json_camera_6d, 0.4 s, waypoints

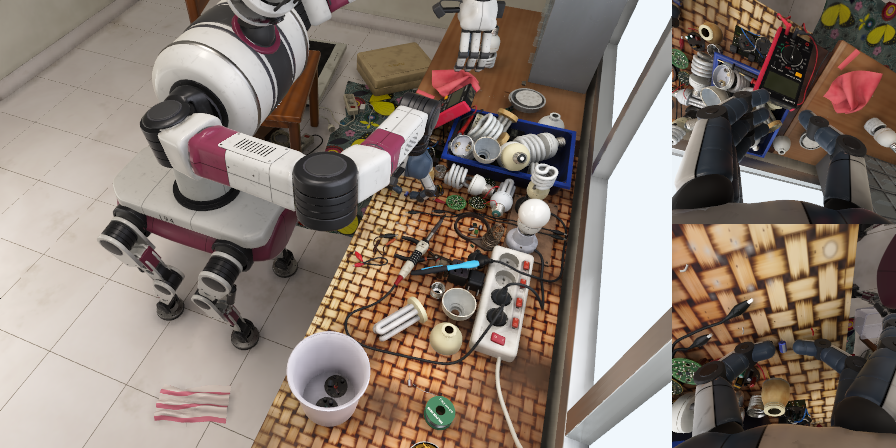R 161 -67 1160, 0 64 77, -87 -37 31, 18, tips 0 -19 129, 23 102 129, 0 17 130, -23 102 129. L 298 -377 1142, 0 64 76, 3 -76 64, 34, tips 0 27 145, 23 -25 146, 0 -25 146, -23 -25 146. Camera 844, 0 -64 -76
{"right": {"position": [0.161, -0.067, 1.160], "rotation": [-0.485, 0.671, -0.561, -0.875, -0.371, 0.312], "gripper": 0.018, "thumb": [0.000, -0.019, 0.129], "index": [0.023, 0.102, 0.129], "middle": [0.000, 0.017, 0.130], "ring": [-0.023, 0.102, 0.129]}, "left": {"position": [0.298, -0.377, 1.142], "rotation": [-1.000, -0.024, 0.017, 0.029, -0.764, 0.645], "gripper": 0.034, "thumb": [0.000, 0.027, 0.145], "index": [0.023, -0.025, 0.146], "middle": [0.000, -0.025, 0.146], "ring": [-0.023, -0.025, 0.146]}}

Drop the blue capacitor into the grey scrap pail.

{"right": {"position": [0.161, -0.067, 1.160], "rotation": [-0.485, 0.671, -0.562, -0.875, -0.372, 0.311], "gripper": 0.006, "thumb": [0.000, -0.012, 0.129], "index": [0.023, 0.102, 0.129], "middle": [0.000, 0.010, 0.130], "ring": [-0.023, 0.102, 0.129]}, "left": {"position": [0.298, -0.377, 1.141], "rotation": [-1.000, -0.023, 0.017, 0.029, -0.764, 0.645], "gripper": 0.034, "thumb": [0.000, 0.027, 0.145], "index": [0.023, -0.025, 0.147], "middle": [0.000, -0.025, 0.147], "ring": [-0.023, -0.025, 0.147]}}
